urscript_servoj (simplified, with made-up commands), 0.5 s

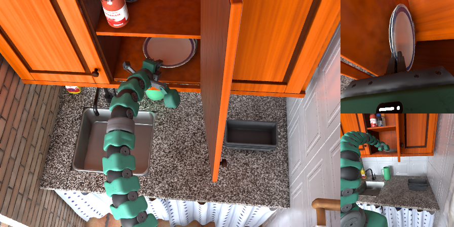R joints 31 9 -26 11 13 13 129, 812 10 522, 81 -29 -51, 47 -20 86, 4. Torso joints 483. Camera -39 -207 1844, 43 10 -90, 10 -99 -7
servoj([0.5384, 0.1600, -0.4585, 0.1982, 0.2321, 0.2339, 2.2455])
rq_move(247)
set_torso([0.483])

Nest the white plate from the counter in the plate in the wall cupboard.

servoj([0.5383, 0.1601, -0.4583, 0.1975, 0.2313, 0.2351, 2.2455])
rq_move(219)
